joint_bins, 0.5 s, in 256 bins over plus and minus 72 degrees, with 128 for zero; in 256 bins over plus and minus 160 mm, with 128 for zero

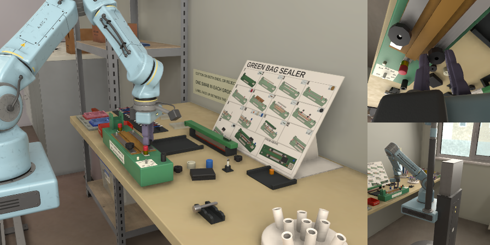R joints -40 47 -67 130 48 57 137, 435 -62 82, 0 0 -100, 68 73 0, 23. Torso joints 457. Base. Camera 79 -977 417, 44 85 -28, 89 -46 0

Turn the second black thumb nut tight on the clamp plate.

126 130 125 128 129 132 139 0 128 128 128 128
